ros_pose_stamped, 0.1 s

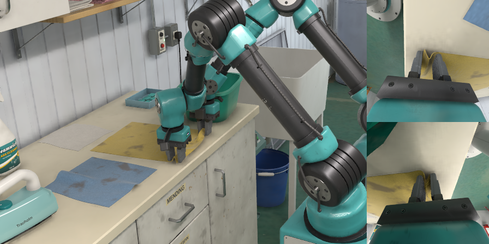R 584 -85 914, 1 5 -100, -99 -16 -2, 15. L 551 138 916, 4 -12 -99, 99 17 2, 26. Camera -382 1383 1635, 54 -76 -36, -83 -56 -7
right_pose: {position: {x: 0.5839, y: -0.0847, z: 0.9143}, orientation: {x: -0.763, y: 0.646, z: 0.012, w: 0.025}}
right_gripper: {position: 0.0147}
left_pose: {position: {x: 0.5514, y: 0.1377, z: 0.9157}, orientation: {x: 0.644, y: 0.763, z: -0.032, w: 0.052}}
left_gripper: {position: 0.0257}

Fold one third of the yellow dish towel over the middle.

right_pose: {position: {x: 0.5832, y: -0.0841, z: 0.9203}, orientation: {x: -0.762, y: 0.647, z: 0.015, w: 0.025}}
right_gripper: {position: 0.0075}
left_pose: {position: {x: 0.5508, y: 0.1371, z: 0.9217}, orientation: {x: 0.644, y: 0.763, z: -0.036, w: 0.052}}
left_gripper: {position: 0.0157}
